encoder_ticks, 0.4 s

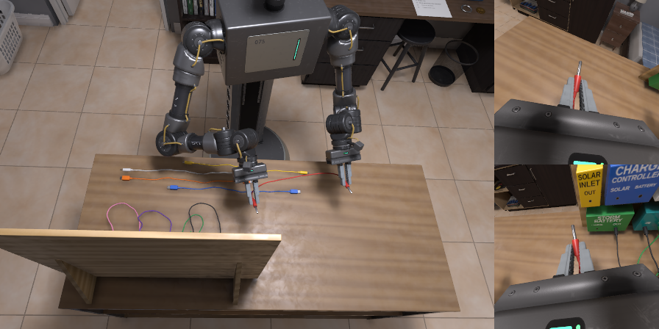R joints 32 26 -45 126 5 -92 46, 576 -170 202, 82 0 -57, 0 -100 0, 12. L joints 23 12 -20 126 -32 -92 56, 576 170 203, 82 0 -57, 0 -100 0, 12. Torso joints 769. Base. Camera 952 -357 1261, -43 16 -89, 23 97 7
2412,2344,1531,3483,2106,1000,2568,12,2308,2181,1818,3482,1680,997,2681,12,769,0,0,2048

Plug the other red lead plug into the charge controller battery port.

2409,2345,1534,3485,2107,1000,2565,0,2311,2181,1814,3481,1679,994,2684,0,769,0,0,1978
